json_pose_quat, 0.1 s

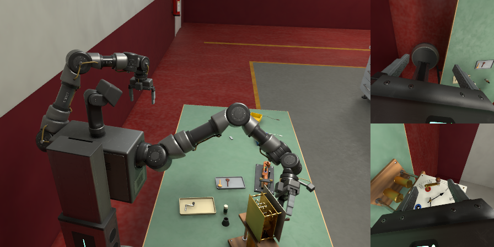R -40 -784 239, -88 7 -47, -46 -29 84, 74. L 455 -38 372, 0 0 -100, 0 -100 0, 110. Base. Camera -935 -640 1105, 84 22 -50, 26 -97 1
{"right": {"position": [-0.040, -0.784, 0.239], "rotation": [0.283, 0.678, -0.523, -0.432], "gripper": 0.074}, "left": {"position": [0.455, -0.038, 0.372], "rotation": [0.000, -1.000, 0.000, 0.000], "gripper": 0.110}, "base": [0.000, 0.000, 0.000]}

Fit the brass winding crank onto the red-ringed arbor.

{"right": {"position": [-0.017, -0.799, 0.247], "gripper": 0.075}, "left": {"position": [0.456, -0.038, 0.372]}}
